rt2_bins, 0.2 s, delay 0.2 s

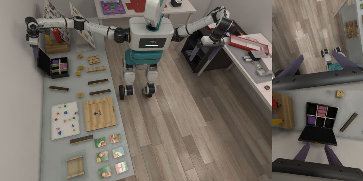R 76 -877 219, 4 -29 -96, 99 12 0, 63. L 379 276 425, 0 0 -100, 0 -100 0, 128. Base. Camera 1001 -331 1121, -50 16 -85, 14 98 10

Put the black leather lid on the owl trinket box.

0 128 128 120 128 128 128 171 128 128 128 128 128 128 0 128 128 128
